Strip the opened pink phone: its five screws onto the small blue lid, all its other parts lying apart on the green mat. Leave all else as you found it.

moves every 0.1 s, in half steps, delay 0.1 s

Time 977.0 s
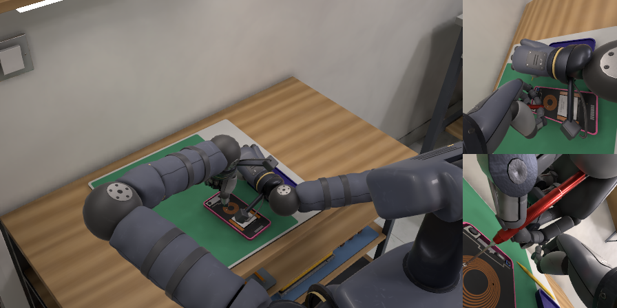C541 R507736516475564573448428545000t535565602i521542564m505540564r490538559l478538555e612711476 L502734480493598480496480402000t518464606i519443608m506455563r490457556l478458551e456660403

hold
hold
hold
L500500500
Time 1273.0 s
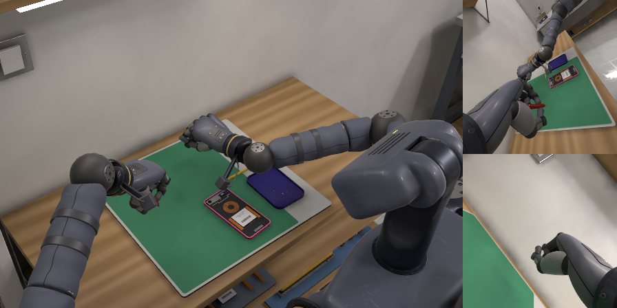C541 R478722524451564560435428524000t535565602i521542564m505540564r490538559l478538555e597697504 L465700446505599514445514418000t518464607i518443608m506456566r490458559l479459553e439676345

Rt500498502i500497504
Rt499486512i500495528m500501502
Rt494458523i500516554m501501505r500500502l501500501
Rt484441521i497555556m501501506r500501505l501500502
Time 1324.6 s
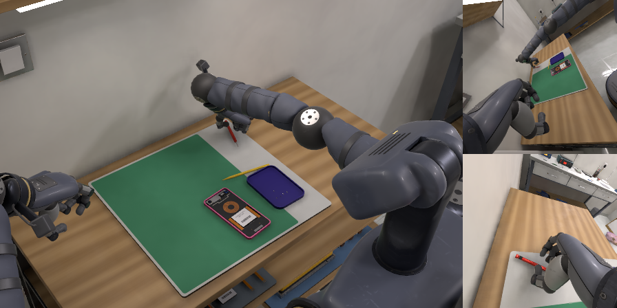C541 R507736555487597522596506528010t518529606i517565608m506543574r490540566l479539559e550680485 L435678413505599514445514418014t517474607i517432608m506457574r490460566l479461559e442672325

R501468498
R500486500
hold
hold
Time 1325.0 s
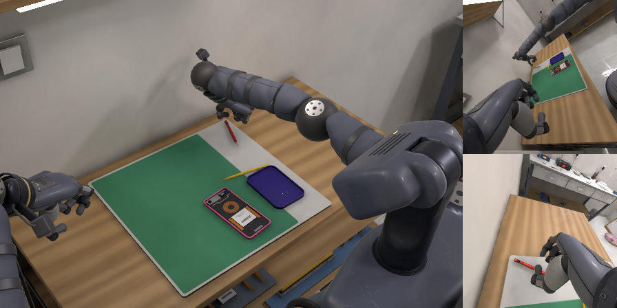C541 R507728555487597522596506528010t518529606i517565608m506543574r490540566l479539559e551676486 L435678413505599514445514418014t517474607i517432608m506457574r490460566l479461559e442672325

hold
B497500495
B490500482
B482501467
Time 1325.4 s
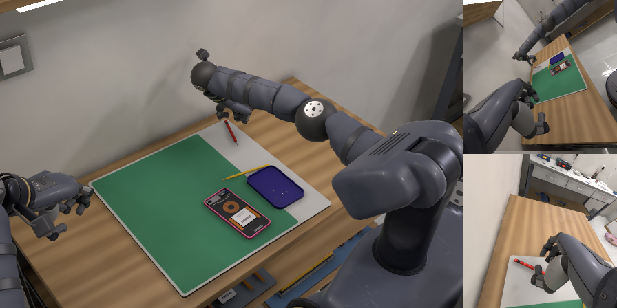C541 R507729555487597522596506528010t518529606i517565608m506543574r490540566l479539559e551676486 L435678413505599514445514418014t517474607i517432608m506457574r490460566l479461559e442672325

R508498499 L507496501 B479501461
B485501471
hold
R489502501 L490506500
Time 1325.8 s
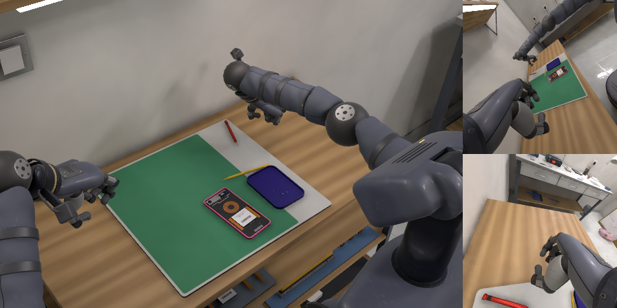C541 R531728554489597524598507519010t518529606i517565608m506543574r490540566l479539559e567676482 L446678420506599513437514423014t517474607i517432608m506457574r490460566l479461559e443672332

hold
hold
L507494498
hold
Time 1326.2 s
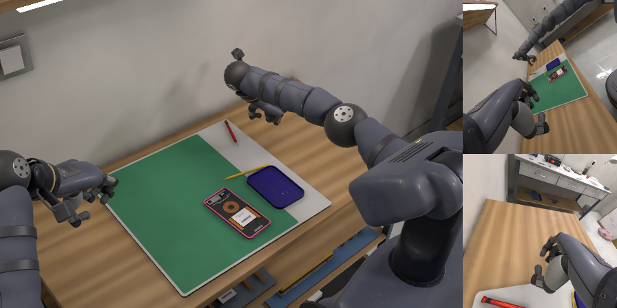C541 R529729555489597523598506519010t518529606i517565608m506543574r490540566l479539559e566676482 L444679420506599513437514423014t517474607i517432608m506457574r490460566l479461559e443672332

hold
hold
hold
hold
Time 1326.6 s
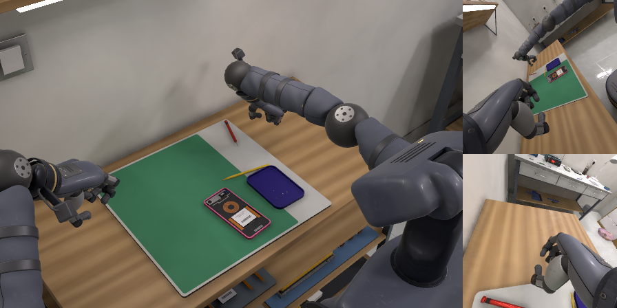C541 R529729555489597523598506519010t518529606i517565608m506543574r490540566l479539559e566676482 L444678420506599513437514423014t517474607i517432608m506457574r490460566l479461559e443672332

Rt500500501i500501502
Rt500495507i498508510
Rt501482517i497523517
Rt501468516i498531514
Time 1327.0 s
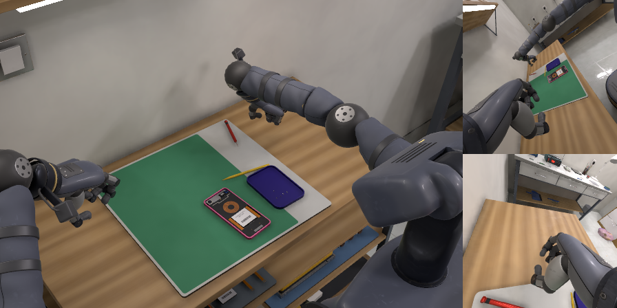C541 R529729555489597523598506519012t518528608i517567612m506543574r490540566l479539559e566676482 L444678420506599513437514423014t517474607i517432608m506457574r490460566l479461559e443672332

Rt499469510i500530505
Rt498477501
Rt497489498i501508498
Rt498494498
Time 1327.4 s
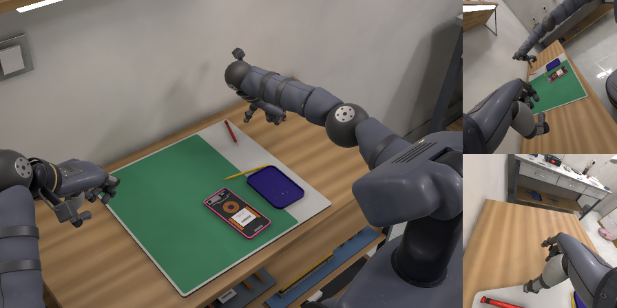C541 R529729555489597523598506519065t517493625i515603624m506543574r490540566l479539559e566676482 L444678420506599513437514423014t517474607i517432608m506457574r490460566l479461559e443672332

hold
hold
hold
hold
R495498488500488500500t500512502i500493501
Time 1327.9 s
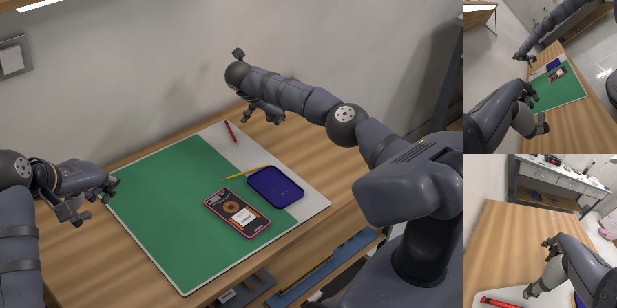C541 R529729555489597523598506519070t515488623i516602625m506543574r490540566l479539559e566676482 L444678420506599513437514423014t517474607i517432608m506457574r490460566l479461559e443672332

R492494475500476497500t500518502i500488501
R493490468500472497500i499490500
R489492463500468497500t500512500
R485492459500464497500t500511500i500494499
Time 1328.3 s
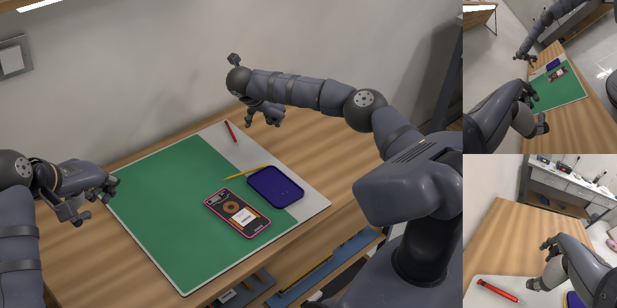C541 R527728549487597522593505535047t515504625i515590626m506543574r490540566l479539559e576670487 L444678420506599513437514423014t517474607i517432608m506457574r490460566l479461559e443672332

R485492459500462497500t499506500i500490500
R486494457500464497500t499504500i500490500
R486496457498464496500t500503500i500496500e527474505
R486496460498462496500t500502500i500498500
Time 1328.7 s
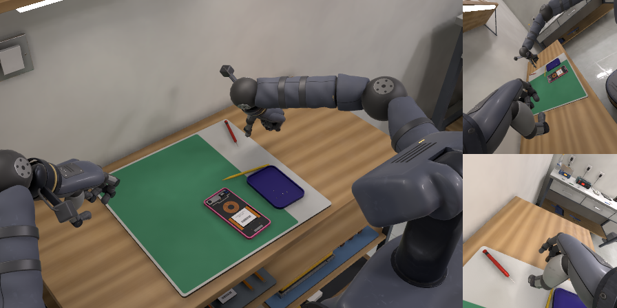C541 R524726540484597518580502560035t515512625i515580626m506543574r490540566l479539559e585665490 L444678420506599513437514423014t517474607i517432608m506457574r490460566l479461559e443672332

R486498460498462496500t501512499i501489499m500500498r500500498l500500499
R485500459498464499500t500499500i500499500m499500500r501500500l500500501
R486500460498464499500t500499500r500500501l500500501
R486500460500464497500m500500501r500500501l500500501
